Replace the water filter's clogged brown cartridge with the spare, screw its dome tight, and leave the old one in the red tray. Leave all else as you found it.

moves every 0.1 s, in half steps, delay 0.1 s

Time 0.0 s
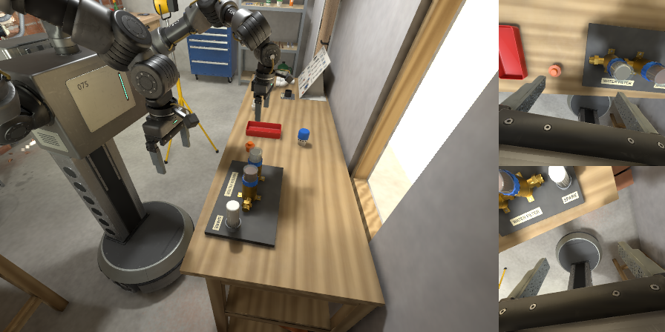C542 R453600368500600500469500405110e397498347 L515608449500600500469500405110e471528492

hold
B505500498
B518500492
B534500486
B543499482
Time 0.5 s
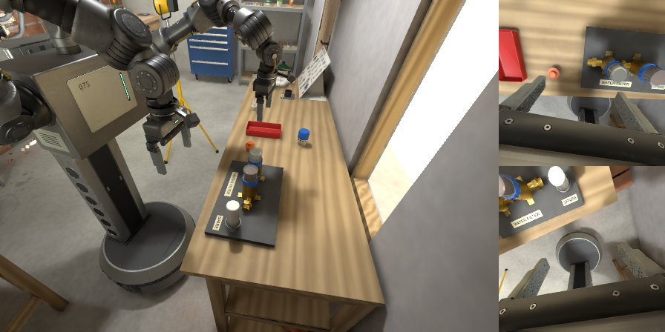C542 R457599364501600500467500406110e402498344 L521607444501600500467500406110e479528488

B543499481
B533500486
B517500495
hold
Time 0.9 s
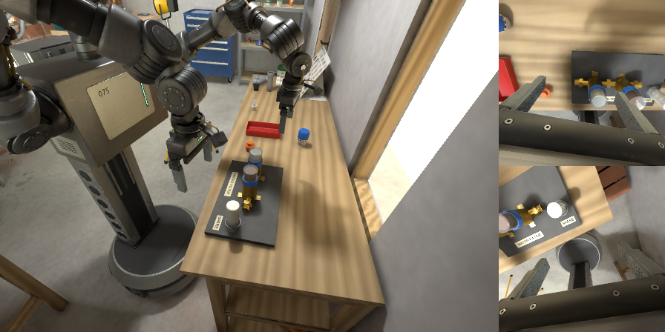C542 R471601353499600501463500407110e411498337 L539609430499600501463500407110e494528478

hold
hold
hold
hold
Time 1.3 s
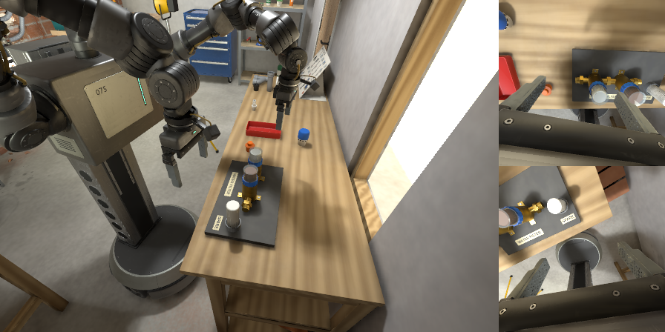C542 R465599356501600500463500407110e411498338 L533606433501600499463500407110e493527478

hold
hold
hold
hold
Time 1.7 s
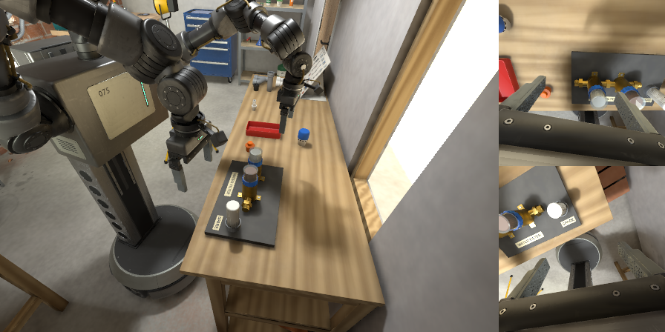C542 R469601354500600500463500407110e412498337 L537609431500600500463500407110e494528478

hold
R510506502500518500480e511512485 L496504509
R516510509500542500500e523528466 L489504526
R517514520500574500500e539548454 L469500552
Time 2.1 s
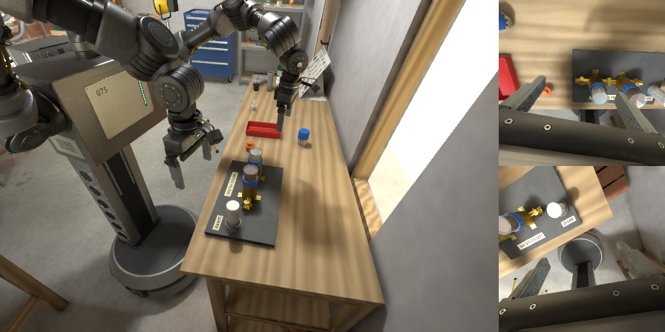C542 R470601355500600500450500413093e414501334 L534608434500600500463500407110e494527482

R519516527500600500500e546548469 L453498576
R524518532500612500500 L447496584
R527520533500618500500 L450498583
R528522531500618500500 L462500564
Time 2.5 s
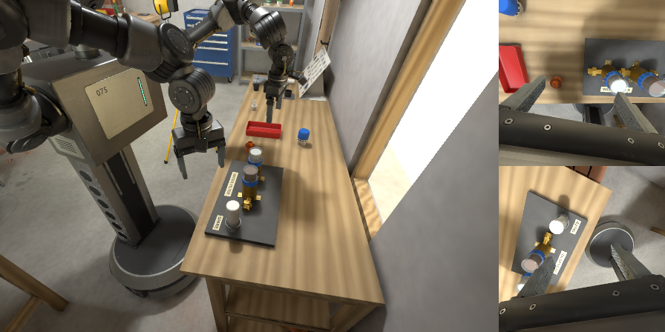C542 R474605362500600500403500474090e423510331 L524608451501600500463500407110e491526502

R529522530500618500500 L477500538
R528522527500618500500 L487500514
R526522526500618500500e536532513
R527522529501616498500e535532515
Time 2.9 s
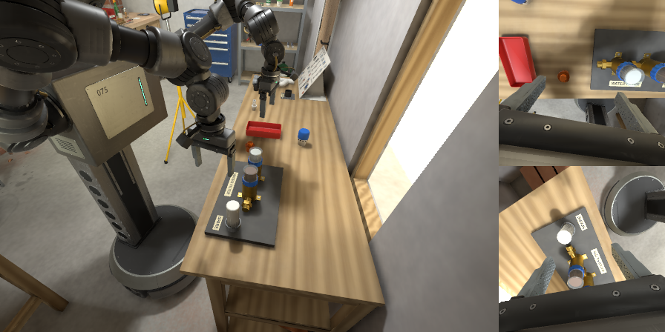C542 R480609368499600500418499557090e432517333 L521608456500600500463500407110e490526508

R528520531499616497500e534534517
R526520531500618500500e536538517
R526522531500618500500
R526522531500618500500e534534523
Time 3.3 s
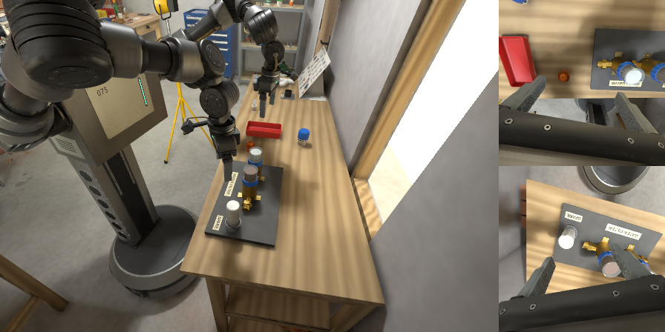C542 R486614374500600500489500599090e439525336 L521608456500600500463500407110e490526508

R526520531500618500500e530532526
R526520531500618500500e528536525
R526522531500616500500e528540525
R527522529500616500500e524528532
